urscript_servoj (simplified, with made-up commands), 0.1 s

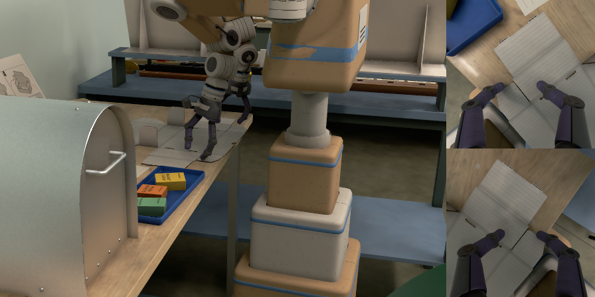R joints 92 -5 -129 119 -71 -24 0, 280 -161 28, 24 -16 -96, -81 -57 -10, 55, tips 0 -36 146, 0 35 147. L joints 91 -8 -128 117 -72 -22 1, 279 146 28, 24 17 -96, 81 -57 10, 55, tips 0 36 146, 0 -36 147. Torso joints 537. Base. Camera -255 1610 580, 28 -90 -33, -95 -30 2
right: servoj([1.6018, -0.0878, -2.2510, 2.0821, -1.2349, -0.4183, 0.0011])
right: rq_move(145)
right: set_thumb([0.000, -0.036, 0.146])
right: set_index([0.000, 0.035, 0.147])
left: servoj([1.5952, -0.1350, -2.2320, 2.0393, -1.2492, -0.3869, 0.0116])
left: rq_move(143)
left: set_thumb([0.000, 0.036, 0.146])
left: set_index([0.000, -0.036, 0.147])
set_torso([0.537])
set_base([0.000, 0.000, 0.0000])

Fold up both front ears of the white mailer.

right: servoj([1.5783, -0.0935, -2.2628, 2.0560, -1.2268, -0.4347, -0.0137])
right: rq_move(144)
right: set_index([0.000, 0.035, 0.146])
left: servoj([1.5741, -0.1403, -2.2447, 2.0128, -1.2391, -0.4020, -0.0041])
